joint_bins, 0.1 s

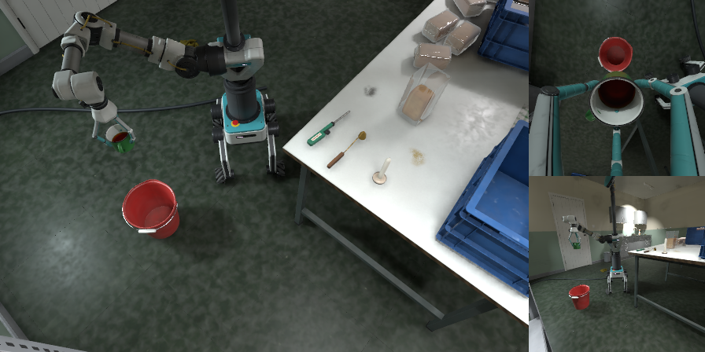R joints 42 120 -4 98 -60 98 61, 483 -475 898, -1 0 -100, -56 83 0, 73, tips 0 -43 199, 38 21 199, -37 21 199. Torso joints 59. Base. Camera 1373 3 2085, -48 3 -87, 11 99 -2

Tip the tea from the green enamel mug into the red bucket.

128 128 128 128 128 128 128 85 128 128 128 128 128 128 128 128 128 128 128 128 128
